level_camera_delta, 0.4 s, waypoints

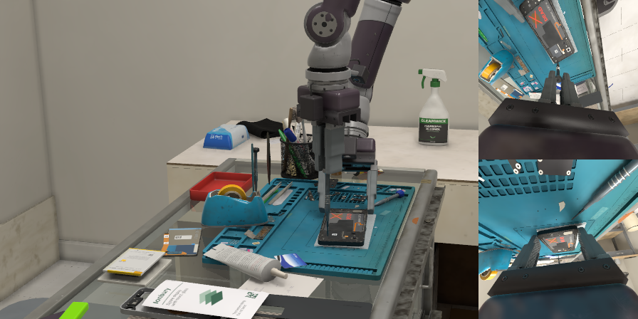R 177 461 1357, -12 80 -59, 98 0 -19, 74. L 130 345 1221, 0 100 0, 61 0 -80, 14. Base. Camera 486, -1 26 96, 100 3 0

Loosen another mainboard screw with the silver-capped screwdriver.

R500499501500501500494 L499497499500582500487 B500500500
